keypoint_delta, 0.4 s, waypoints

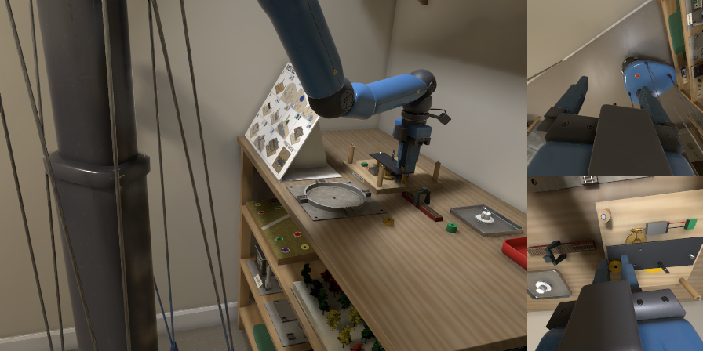R 407 438 1138, 0 100 0, -36 0 93, 23. L -478 393 1319, 0 100 0, 92 0 -40, 94. Base. Camera 1367, 1 39 92, 100 -4 0

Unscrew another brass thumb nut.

R501499500506501488493501511 L500500500 B500500500
